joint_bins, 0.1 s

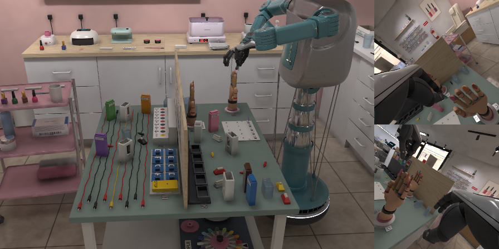R joints 50 75 -90 129 -24 -25 101, 385 -196 207, 28 36 -89, 84 36 41, 58, tips 15 10 124, 21 83 125, 4 83 125. L joints 85 17 -98 128 36 -107 112, 389 32 293, 15 2 -99, -98 -9 -15, 0, tips 15 -40 124, 17 -52 125, 6 -45 63. Torso joints 418. Base. Camera 765 1960 921, -5 -89 -45, -100 5 0

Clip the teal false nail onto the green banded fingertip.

128 128 128 128 129 128 127 155 128 128 128 128 128 128 128 128 128 127 124 126 123 126 130 129 0 128 128 128 128 128 128 128 128 128 128 128 128 128
